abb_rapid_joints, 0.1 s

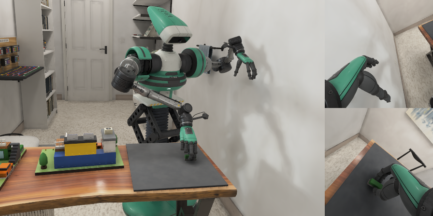R joints 88 44 -110 105 37 -71 105, 521 -179 791, 0 0 -100, 90 -44 0, 22, tips 15 28 124, 24 65 126, 6 66 126, -10 40 66, -21 39 59. L joints -37 79 80 136 89 -90 36, 360 328 1125, 0 -1 -100, -100 1 0, 96, tips 15 12 123, 21 -106 124, 4 -106 125, -13 -107 122, -28 -104 102. Torso joints 251. Base. Camera 1434 -1003 1336, -79 56 -25, 57 82 5
T_ROB_R: MoveAbsJ [87.6,44.3,-110.2,104.9,36.5,-71.5,105.4], vmax, fine, tool0;
T_ROB_R: g_MoveTo 21.9;
T_ROB_R: Set_thumb [14.9,28.5,124.3];
T_ROB_R: Set_index [24.1,65.3,125.8];
T_ROB_R: Set_middle [6.3,65.5,125.6];
T_ROB_R: Set_ring [-9.7,40.4,65.8];
T_ROB_R: Set_little [-21.3,39.3,59.1];
T_ROB_L: MoveAbsJ [-37.4,79.5,80.2,136.2,88.5,-89.9,35.6], vmax, fine, tool0;
T_ROB_L: g_MoveTo 96.0;
T_ROB_L: Set_thumb [15.0,12.0,123.1];
T_ROB_L: Set_index [21.1,-105.7,124.2];
T_ROB_L: Set_middle [4.0,-106.2,125.3];
T_ROB_L: Set_ring [-12.6,-106.9,121.5];
T_ROB_L: Set_little [-28.1,-104.4,102.2];
Set_torso [251.4];
Set_base [0.0,0.0,0.0];

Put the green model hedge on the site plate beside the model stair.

T_ROB_R: MoveAbsJ [87.6,44.3,-110.2,105.0,36.5,-71.5,105.4], vmax, fine, tool0;
T_ROB_R: g_MoveTo 21.3;
T_ROB_R: Set_thumb [14.8,29.8,124.3];
T_ROB_R: Set_index [24.1,63.2,125.8];
T_ROB_R: Set_middle [6.3,63.6,125.7];
T_ROB_R: Set_ring [-9.7,40.4,65.9];
T_ROB_R: Set_little [-21.1,39.3,59.2];
Set_base [0.0,0.1,0.0];
